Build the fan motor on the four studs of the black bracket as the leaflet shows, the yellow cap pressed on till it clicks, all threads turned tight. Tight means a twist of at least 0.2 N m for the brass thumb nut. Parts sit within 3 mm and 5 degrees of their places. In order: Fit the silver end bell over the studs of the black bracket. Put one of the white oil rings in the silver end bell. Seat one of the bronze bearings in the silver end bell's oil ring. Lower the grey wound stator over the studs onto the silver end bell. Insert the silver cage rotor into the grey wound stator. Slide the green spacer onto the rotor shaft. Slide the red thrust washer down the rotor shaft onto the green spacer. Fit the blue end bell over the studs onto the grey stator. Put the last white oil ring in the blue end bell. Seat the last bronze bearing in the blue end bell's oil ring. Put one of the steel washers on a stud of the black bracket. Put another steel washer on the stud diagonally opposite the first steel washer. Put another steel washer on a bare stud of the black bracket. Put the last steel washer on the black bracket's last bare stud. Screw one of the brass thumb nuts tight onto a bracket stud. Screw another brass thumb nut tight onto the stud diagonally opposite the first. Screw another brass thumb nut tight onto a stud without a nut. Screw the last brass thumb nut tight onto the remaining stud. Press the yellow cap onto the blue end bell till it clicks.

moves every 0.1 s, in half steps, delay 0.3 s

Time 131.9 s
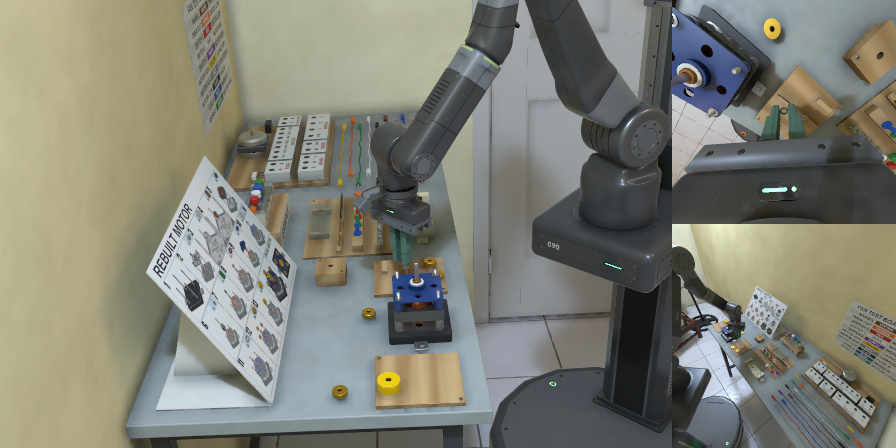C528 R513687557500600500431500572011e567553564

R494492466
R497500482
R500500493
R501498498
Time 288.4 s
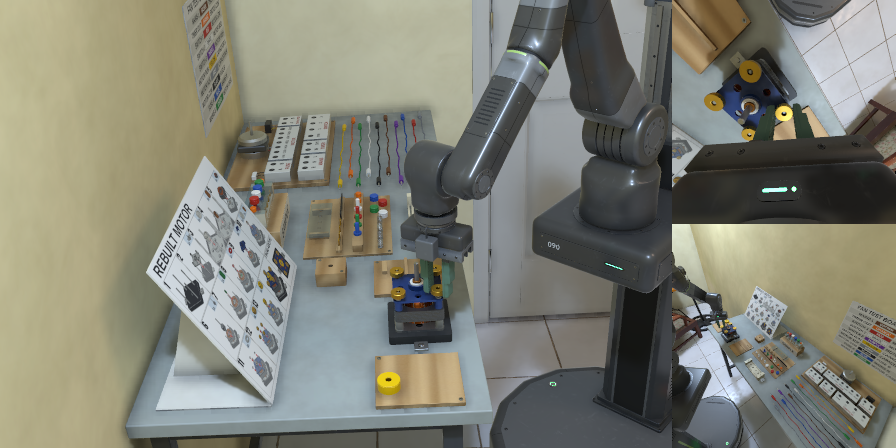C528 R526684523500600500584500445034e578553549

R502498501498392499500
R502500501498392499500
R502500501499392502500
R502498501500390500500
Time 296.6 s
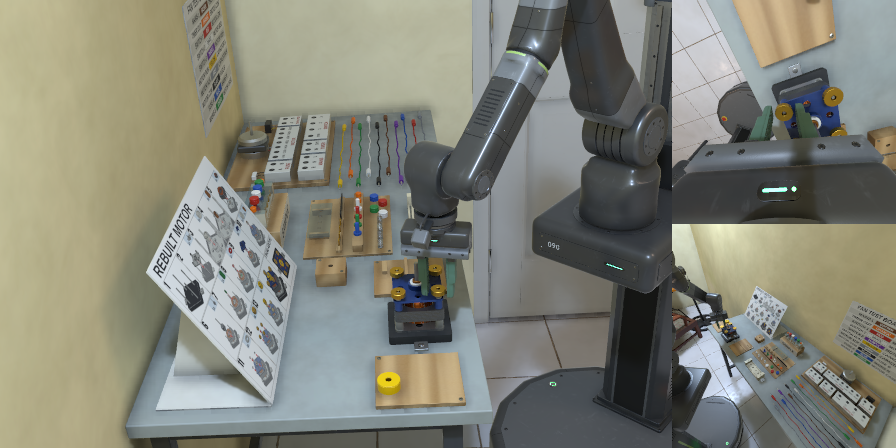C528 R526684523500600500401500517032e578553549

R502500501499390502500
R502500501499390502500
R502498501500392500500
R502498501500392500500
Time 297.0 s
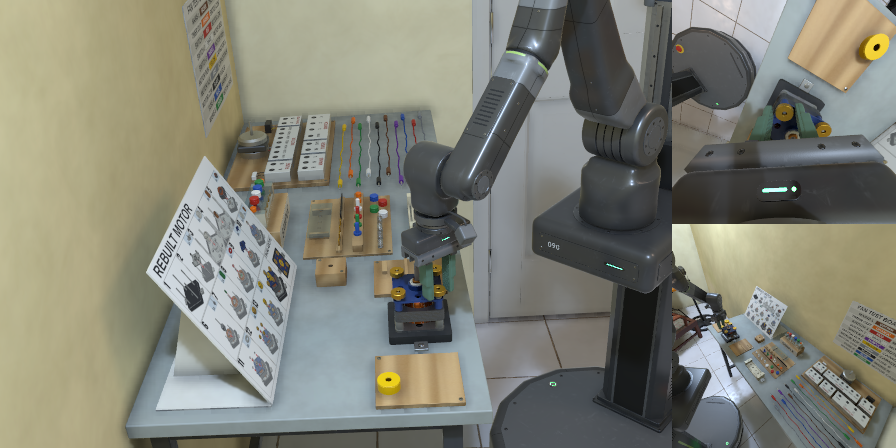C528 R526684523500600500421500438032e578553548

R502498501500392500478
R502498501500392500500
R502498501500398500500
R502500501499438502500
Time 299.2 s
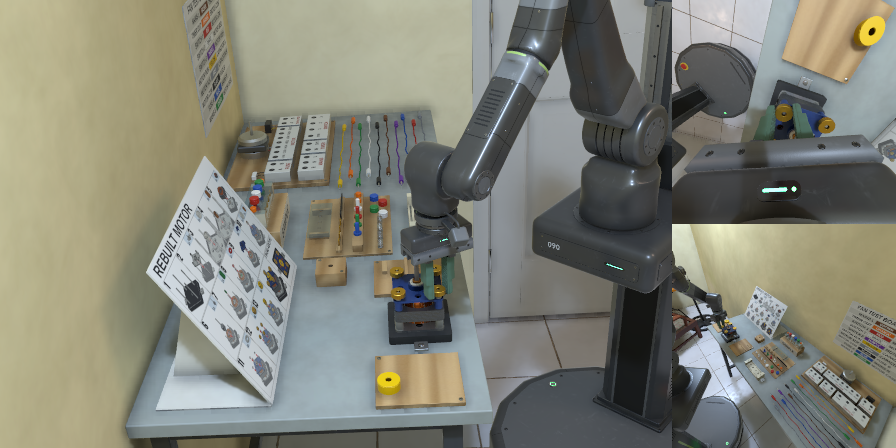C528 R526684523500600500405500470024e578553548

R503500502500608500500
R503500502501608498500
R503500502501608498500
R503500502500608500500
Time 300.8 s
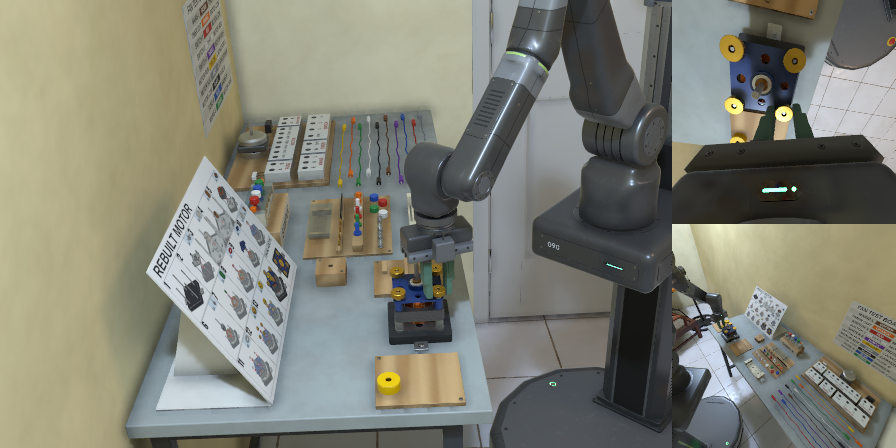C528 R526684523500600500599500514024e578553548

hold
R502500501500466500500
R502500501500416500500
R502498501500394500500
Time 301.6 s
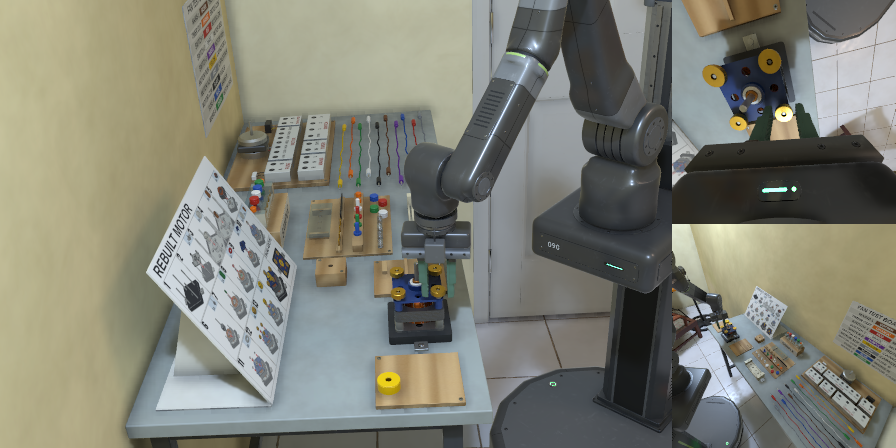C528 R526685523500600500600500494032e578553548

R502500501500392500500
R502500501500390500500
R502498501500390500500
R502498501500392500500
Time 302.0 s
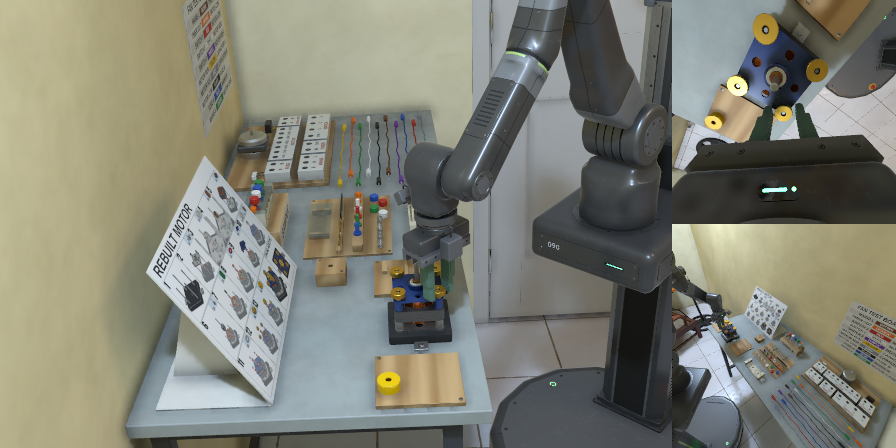C528 R526685523500600500572500570032e578553548

R502498501500392500500
R502500501500392500500
R502500501500392500500
R502498501500392500500
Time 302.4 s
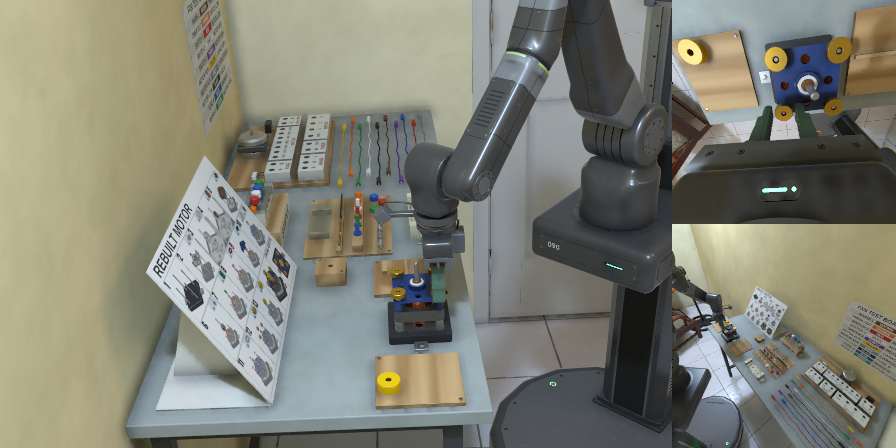C528 R526685523500600500496500600032e578553548

R502498501500390500500
R501498503500390500500
R502498501500392500500
R502498501500392500500
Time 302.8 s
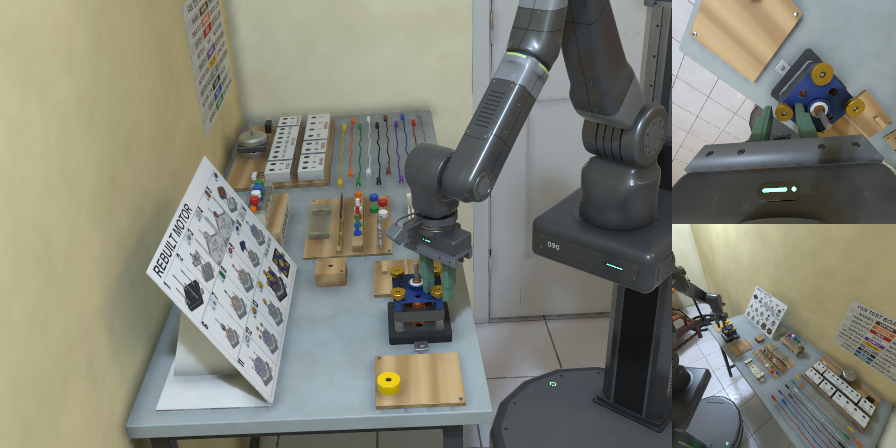C528 R526685523500600500423500564032e578553548

R502498501500392500500
R502500501500392500500
R502500501500392500500
R502498501500390500500
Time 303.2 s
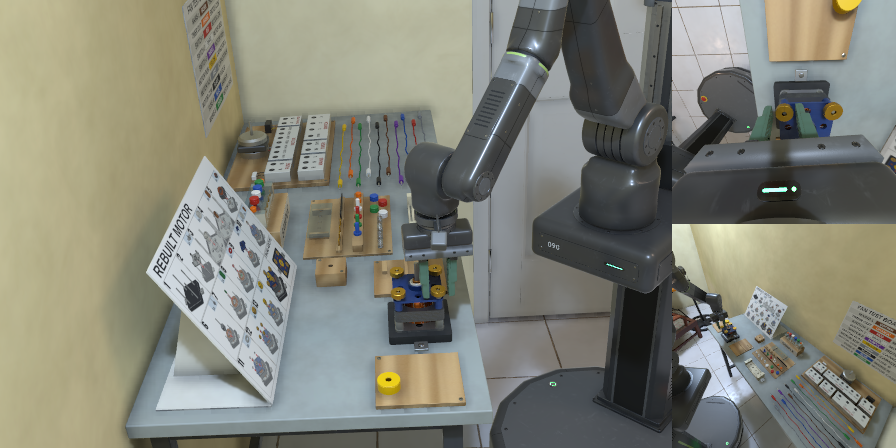C528 R526685523500600500401500485032e578553548

R502498501498390499500
R502498501498392499500
R501500503500392500478
R501500503499392502500
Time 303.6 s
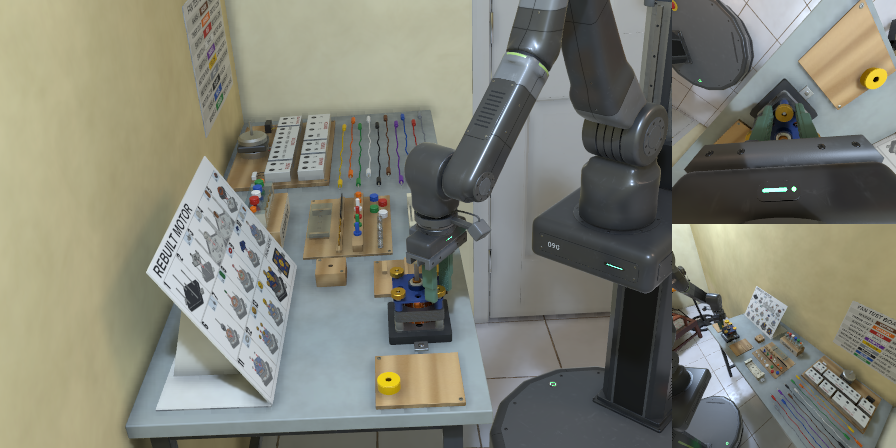C528 R526685523500600500445500417032e578553548

R502498501499400502500
R502498501500438500500
R502498501500478500500
hold
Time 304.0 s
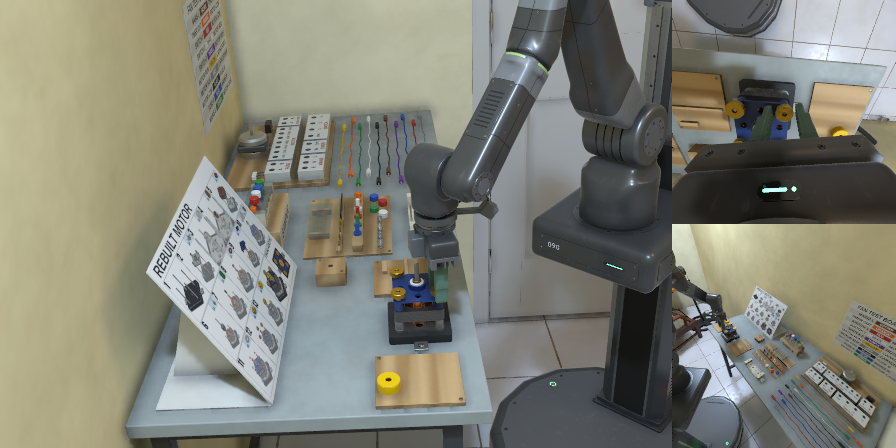C528 R526685523500600500525500403032e577553548

hold
hold
hold
R502498501500544500500
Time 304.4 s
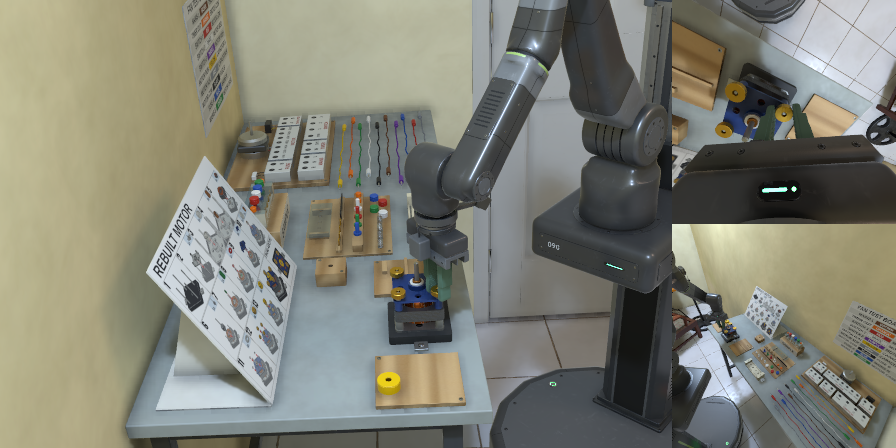C528 R526685523500600500551500414024e578553548

R502498501500586500500
R502498501500600500500
R502498501500600500500
R502498501500600500500
R502498501500600500500
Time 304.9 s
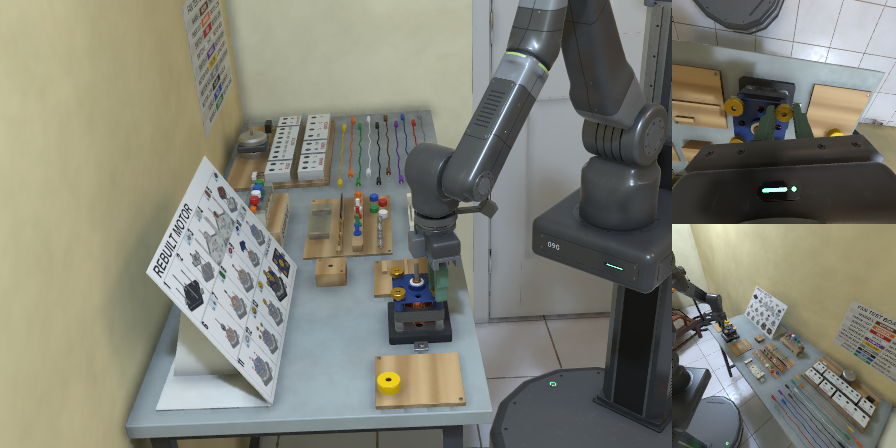C528 R526685523500600500511500401024e578553548

R502498501500600500500
R502498501500602500500
R502498501500602500500
R502498501500600500500
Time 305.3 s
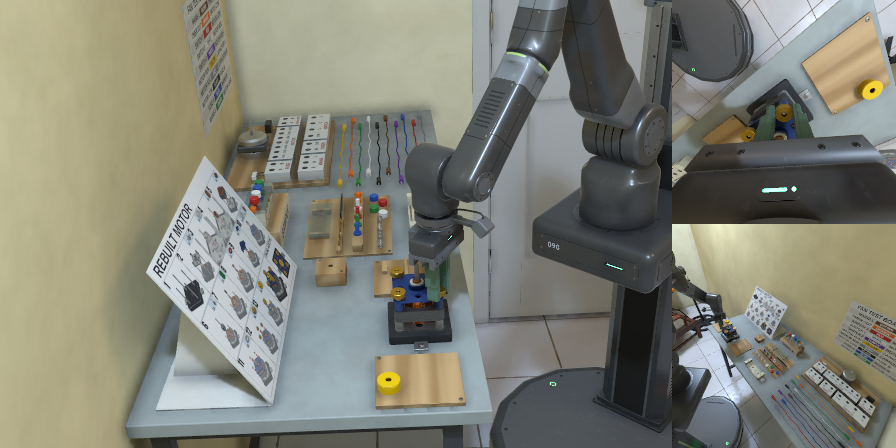C528 R526685523500600500438500421024e578553548

R501498503500600500500
R502496504500602500500
R503496502500602500500
R503496502500600500500
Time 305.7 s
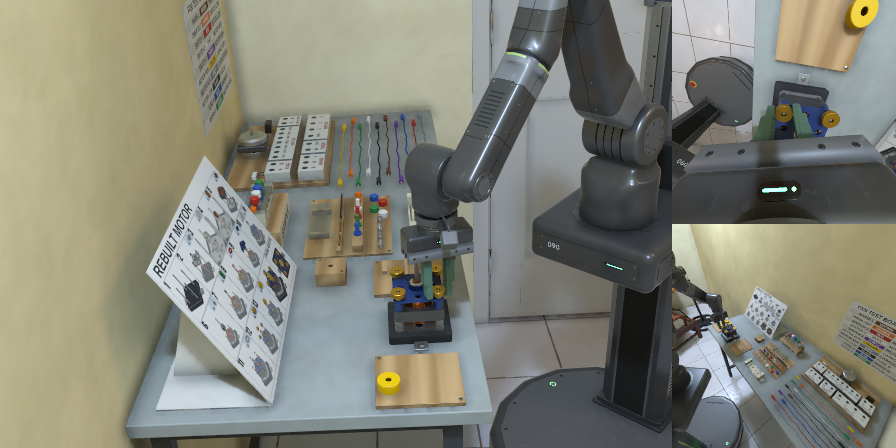C528 R526685523500600500401500487024e578553548

R503496502500600500500
R502498501500602500500
R502498501500602500500
R502498501500602500500
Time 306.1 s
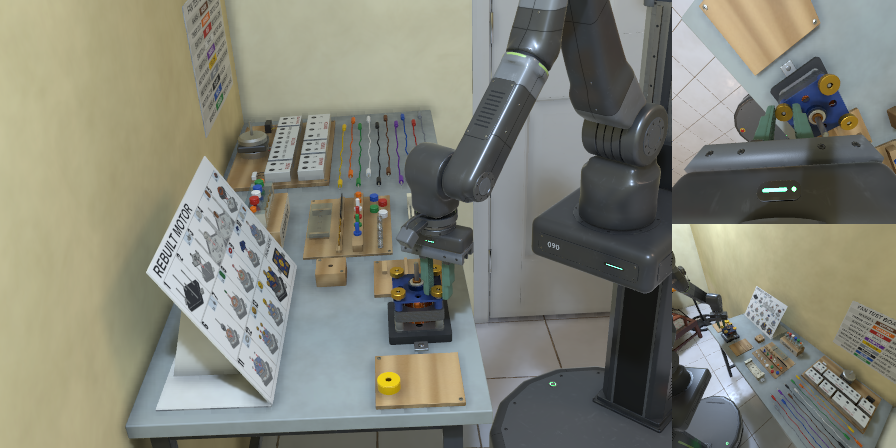C528 R526685523500600500420500560024e578553548

R502498501500602500500
R502498501500602500500
R501498503499602502500
R501498503499594502510
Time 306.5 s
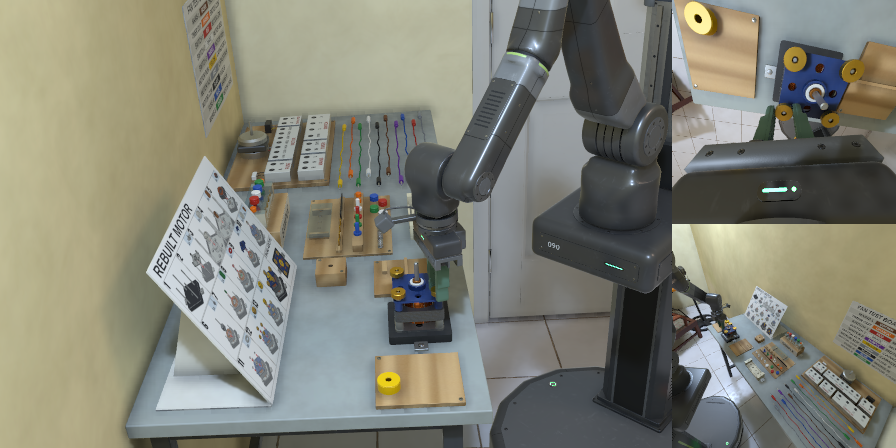C528 R526685523500600500485500599024e578553548

R501498503500558500508
hold
R502498501500504500500
hold
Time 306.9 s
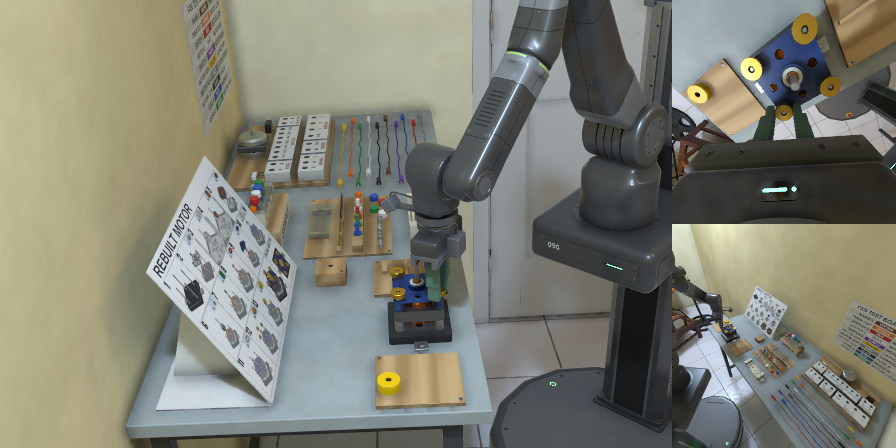C528 R526685523500600500553500585025e578553548

R502500501
R502498501
R502484501
R502472501
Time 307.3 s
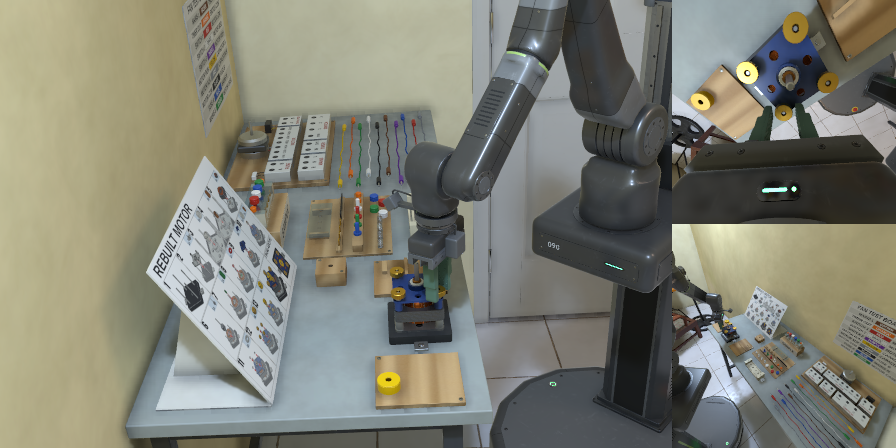C528 R526685523500600500556500583032e578553548

R502478501
hold
hold
R502498501500500500480
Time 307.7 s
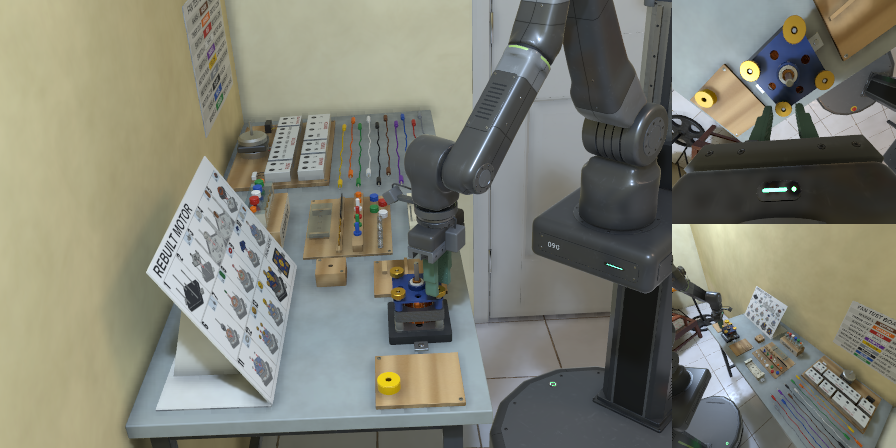C528 R526681523500600500556500583032e579552550

hold
hold
hold
hold
hold
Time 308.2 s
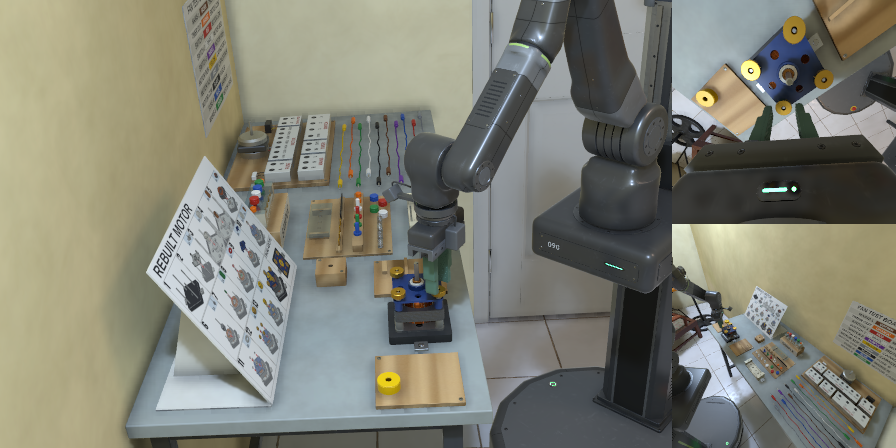C528 R526681523500600500556500583032e580551550

R501500503
R501504503
R502510501
hold
hold
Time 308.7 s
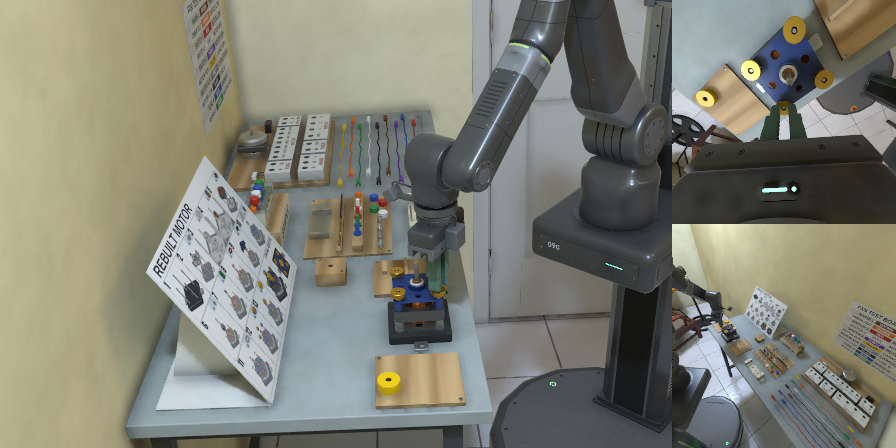C528 R526681523500600500556500583012e580551550

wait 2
R502504501
R502510501
R502514501500508500500
R502516501500524500500
R502518501500534500500
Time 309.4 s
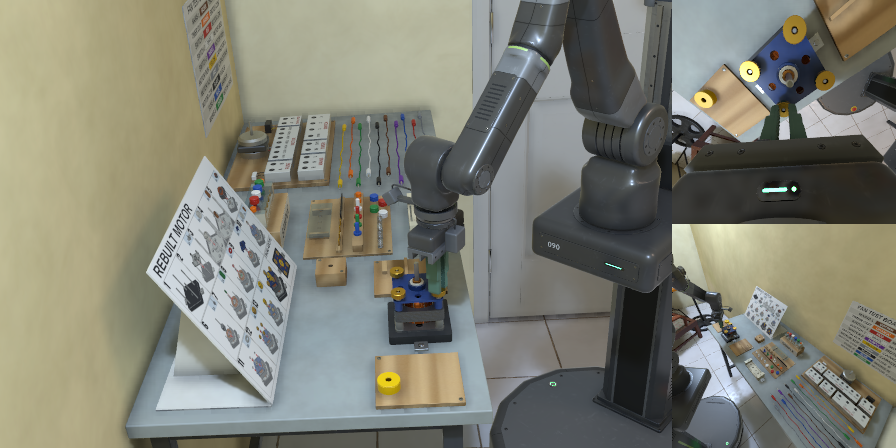C528 R526682523500600500556500583012e579552549

R503520499500536500500
R503520499500538500500
R503520499500538500500
R503520499500530500500
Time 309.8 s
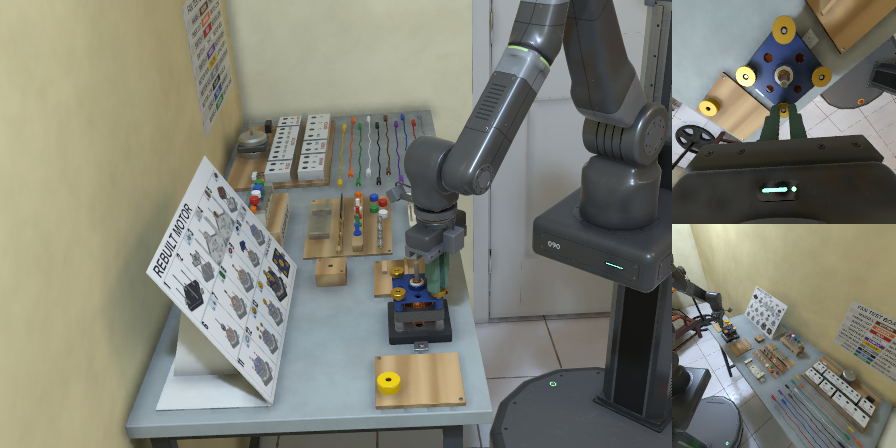C528 R526682523500600500568500573012e579552549

R501520498500516500500
hold
R502520497
hold
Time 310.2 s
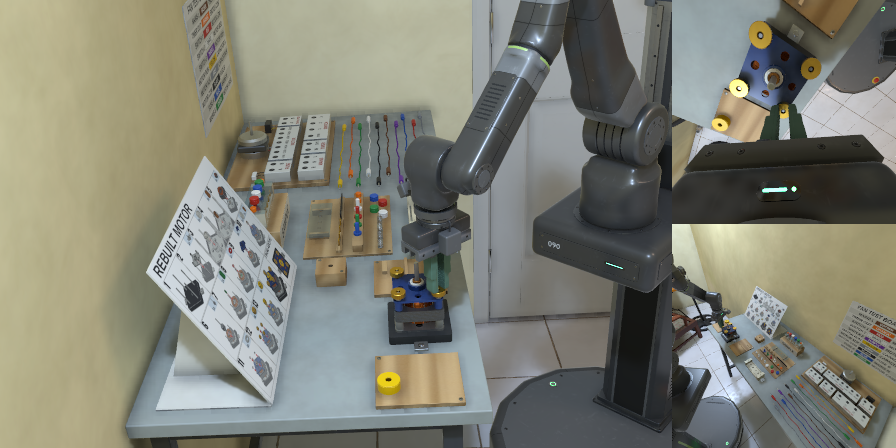C528 R526682524500600500584500554012e579552549

R499500497500500500500
R502498497
R504496498500502500520
R503490502
R502490501
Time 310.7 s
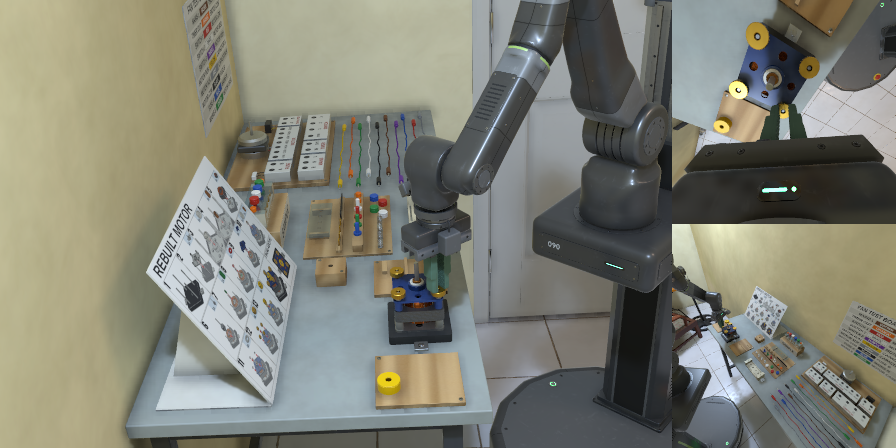C528 R526682523500600500585500553012e579552550

hold
hold
hold
hold
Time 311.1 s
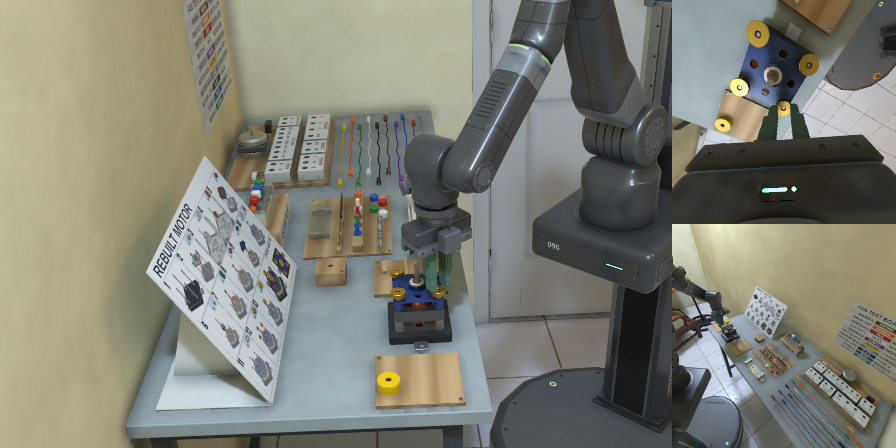C528 R526681523500600500585500553028e580551550

hold
R501500503500500500480
hold
R502498501
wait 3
R502504501
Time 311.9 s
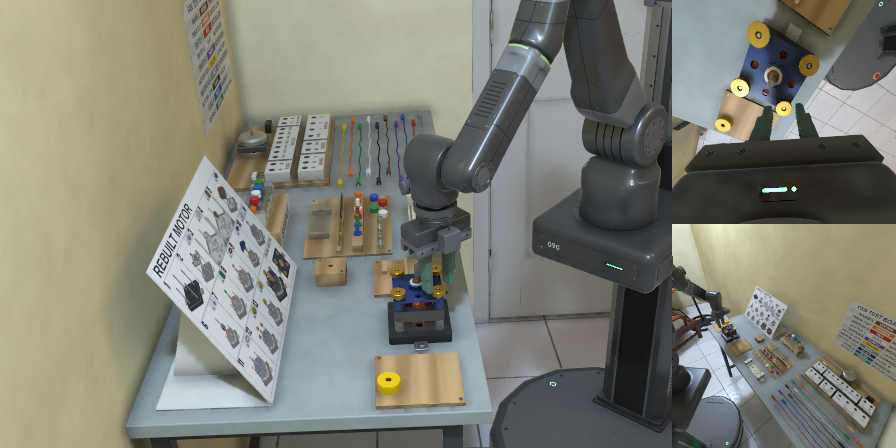C528 R526681523500600500585500553032e580551550

R502510501
R502510501
hold
hold
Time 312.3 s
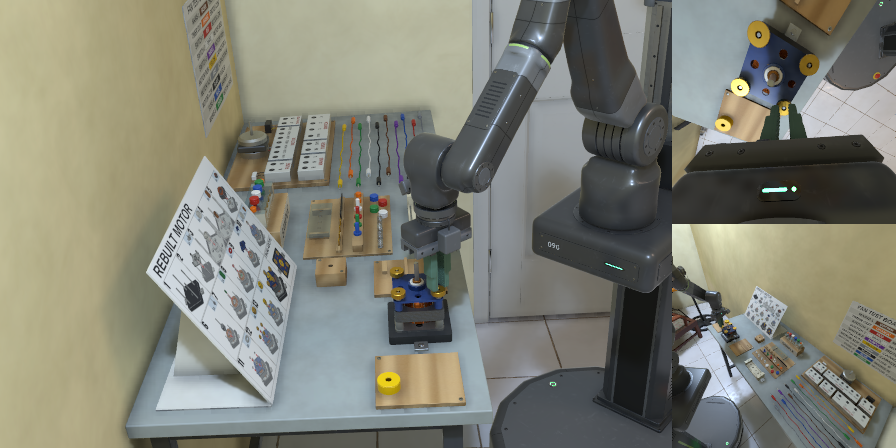C528 R526681523500600500585500553012e579551550

R503506502
R503512502
R503516502500508500500
R503520502500522500500
R502522501500530500500
R502522501500532500500
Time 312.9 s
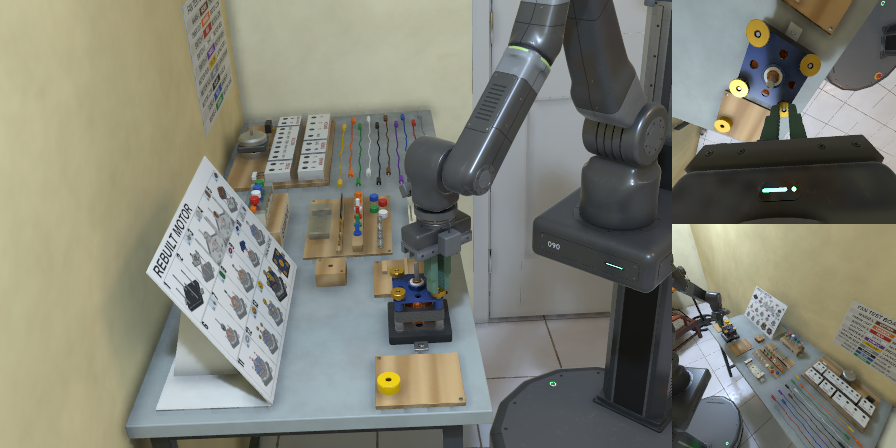C528 R526682523500600500585500552012e579552549

R503522499500526500500
R503522499500514500500
hold
hold
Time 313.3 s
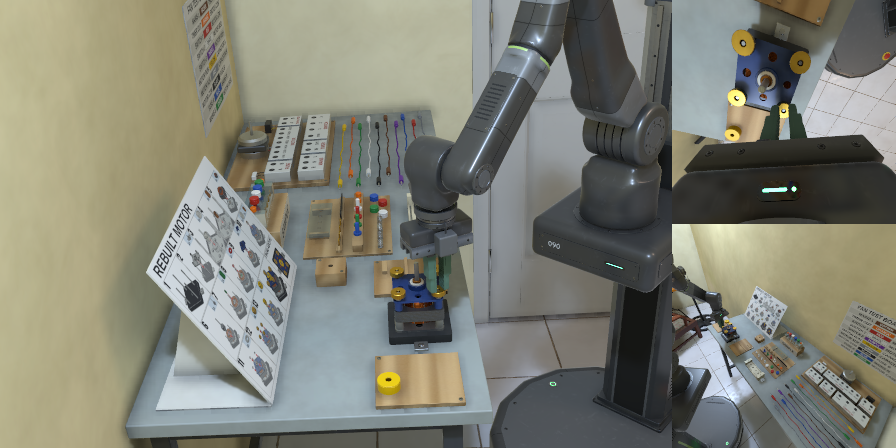C528 R526682523500600500594500534012e579552549

R501500498
R501498498500502500520
R503494499
R503490502
hold
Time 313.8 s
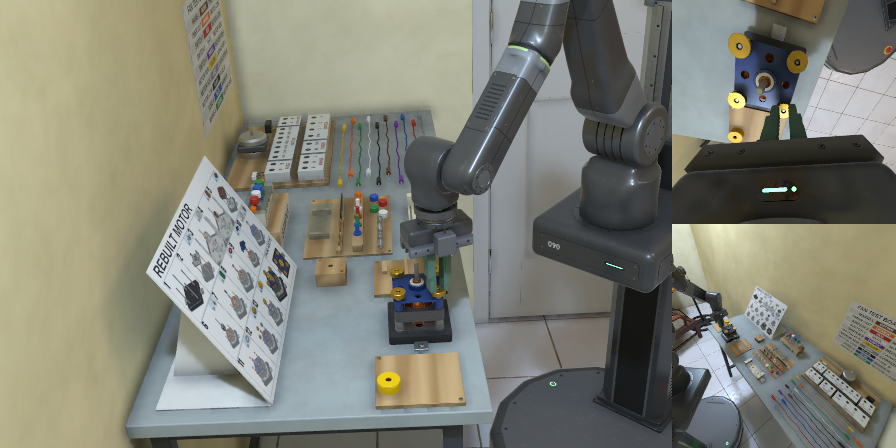C528 R526682523500600500595500531012e579552550

hold
hold
hold
hold
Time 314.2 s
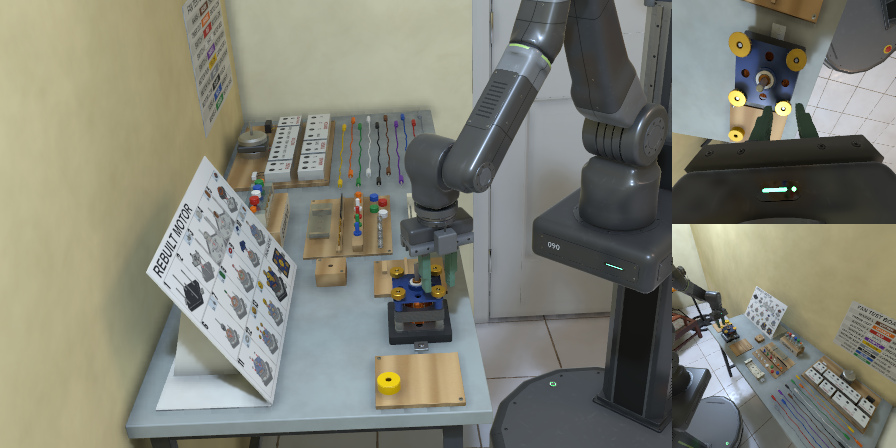C528 R526681523500600500595500530032e580551550

R502476501
R500454500500500500514
R497446494500494500500
R490454485500484500500
R476484463500462500500
R462520443500440500500
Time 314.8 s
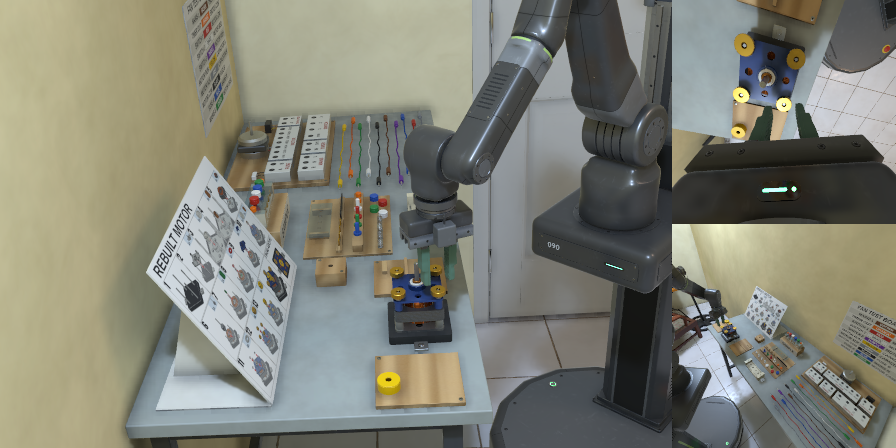C528 R526676523500600500595500530032e582549552

R456544433500432500500
R454554432500430500500
R453556433500428500500
R455556434497428501500
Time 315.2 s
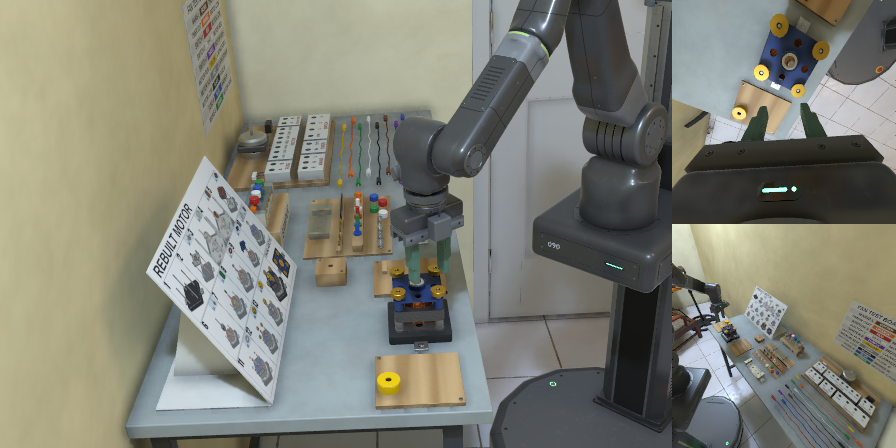C528 R521672515500600500583500556046e580551549

R457556435497432501500
R459552439499438502500
R469538454499452502500
R482522471499468502500
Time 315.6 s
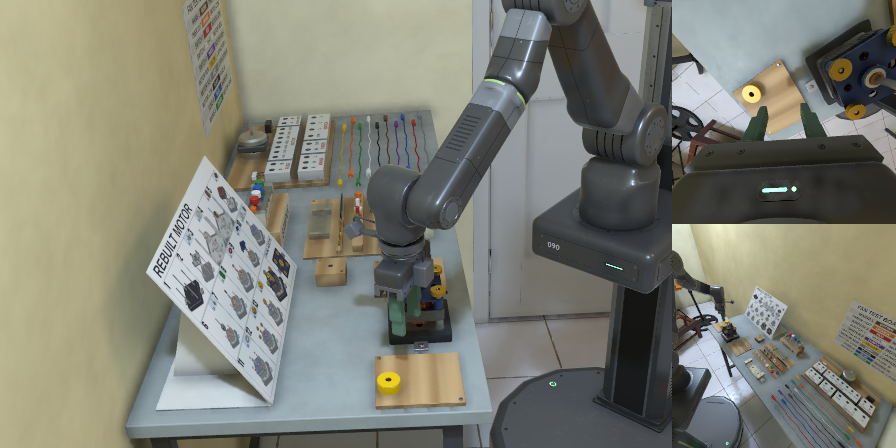C528 R510685500500600500542500591046e569565536

R492510486500482500500
R496504495
hold
hold
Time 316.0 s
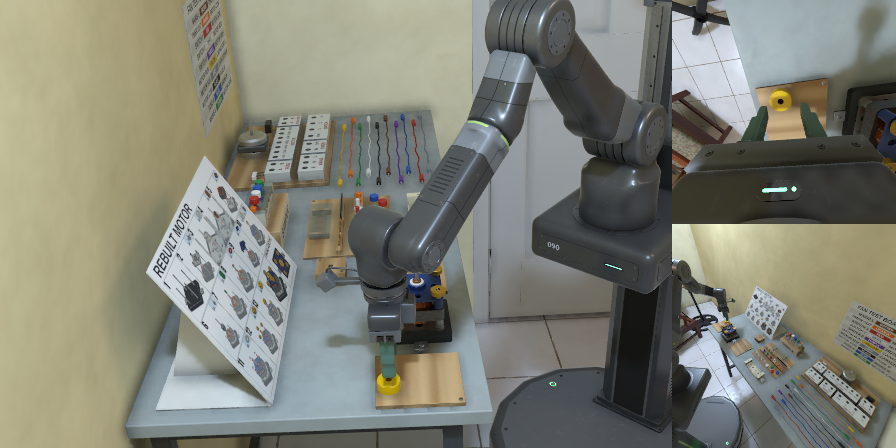C528 R503694489500600500505500600046e563576528

hold
R502514501
R503528502499498502500
R503528502
R502520501
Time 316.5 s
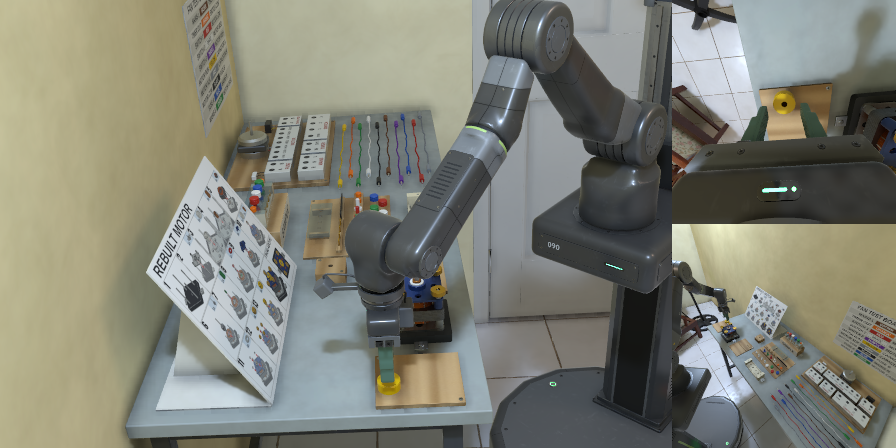C528 R502695488500600500503500600046e562577527

R502518501
R502516501
hold
hold
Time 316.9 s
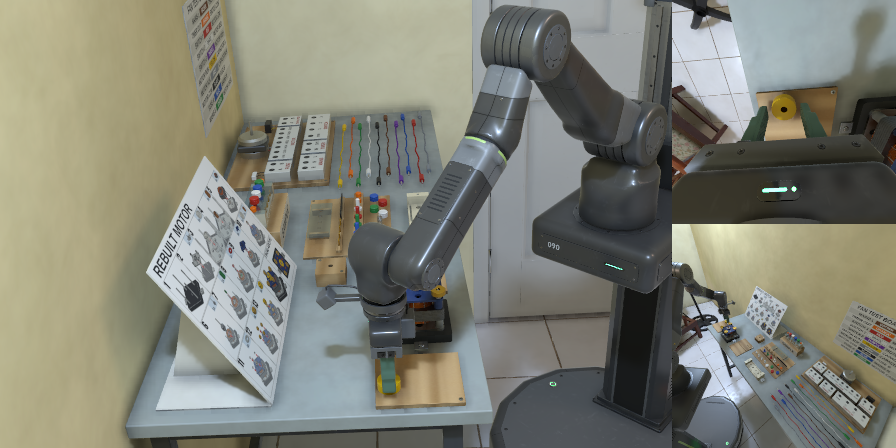C528 R503700488500600500502500600046e561580526

R499498502500500500478
hold
hold
R502498501
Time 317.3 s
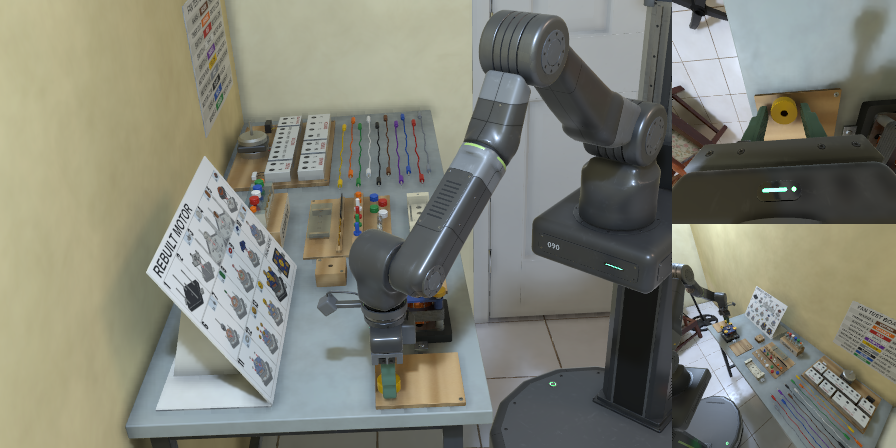C528 R503703488500600500502500600046e560581525

hold
hold
hold
hold
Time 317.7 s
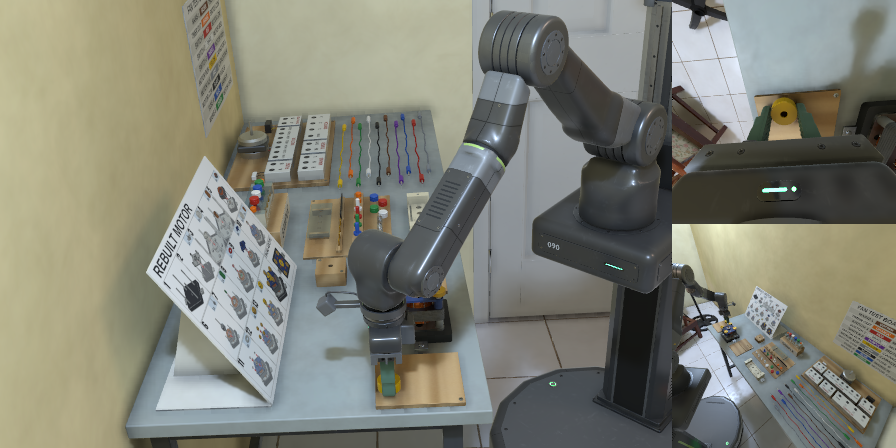C528 R502703488500600500502500600036e560581525

R503478502
R505456507
R510442527
R517440550
R524436563
R525434568
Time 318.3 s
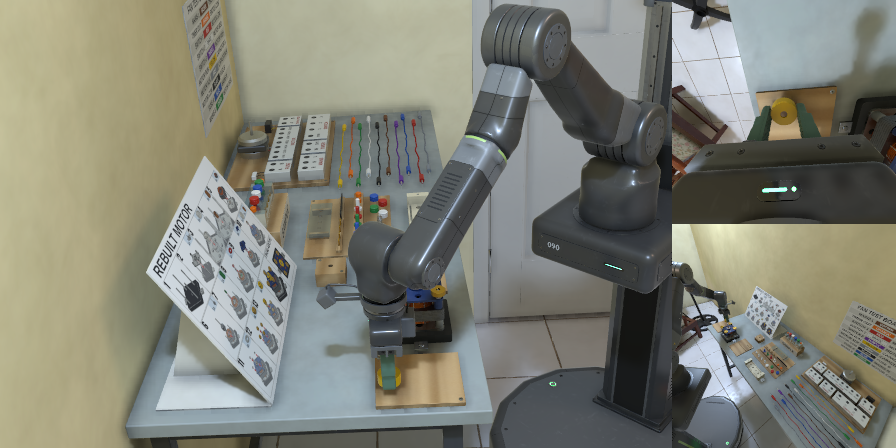C528 R503698489499600500502500600036e562578527

R526432571
R525432572
R527436573
R528444574
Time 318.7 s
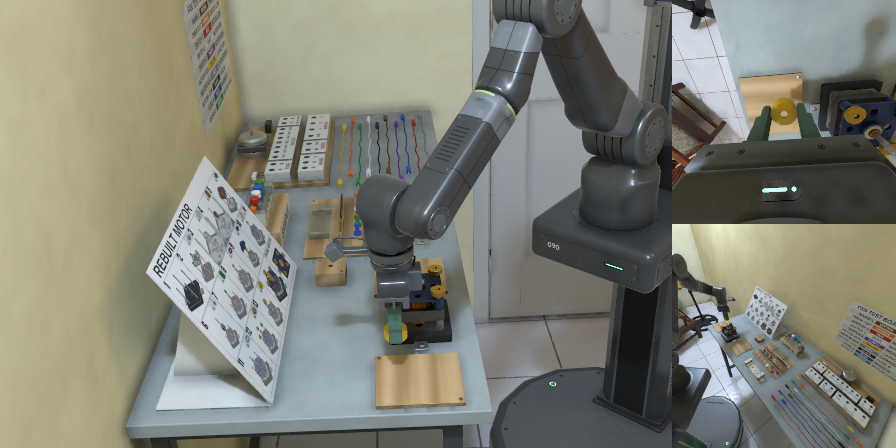C528 R507684501499600499502501600036e568565537

R529458577
R529474577
R523488560
R514496539
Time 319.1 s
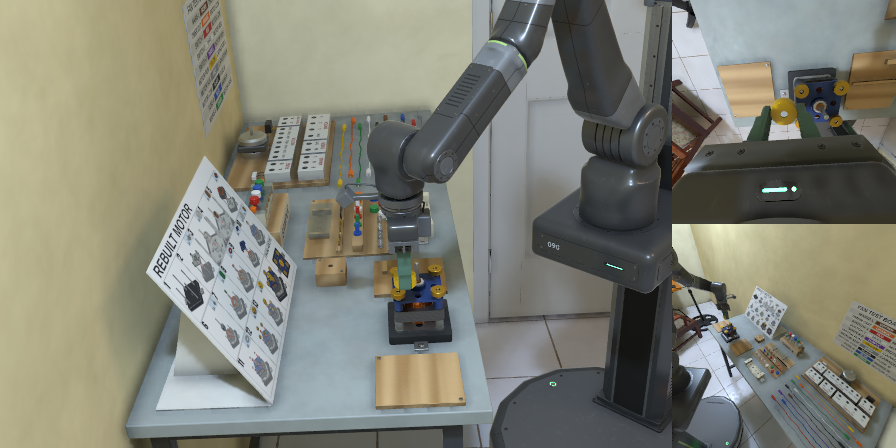C528 R513670518499600499502501600036e577552551

R508498521
R504498509
R502498504
hold
